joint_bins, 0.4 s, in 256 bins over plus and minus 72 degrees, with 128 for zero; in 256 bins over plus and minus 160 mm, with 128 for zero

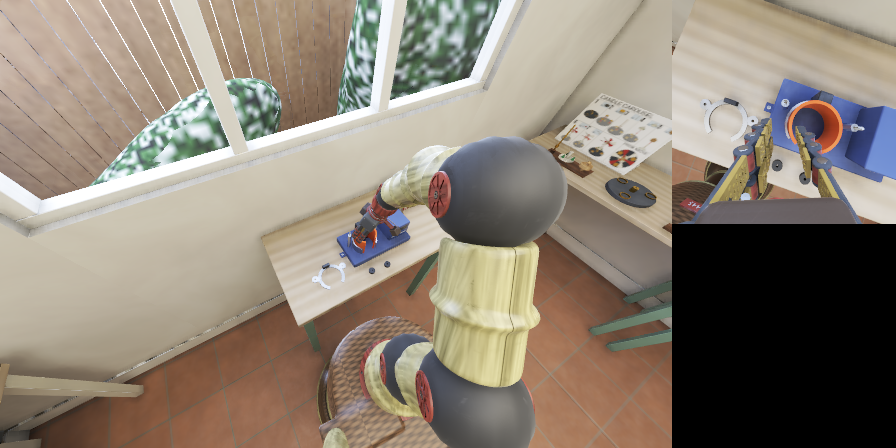R joints 22 -12 46 109 26 28 -73, 475 -116 183, 27 12 -96, 48 -88 2, 31. Torso joints 257. Camera 42 162 920, 55 -23 -80, -38 -93 0

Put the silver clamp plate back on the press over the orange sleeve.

103 130 124 126 104 136 117 60 128
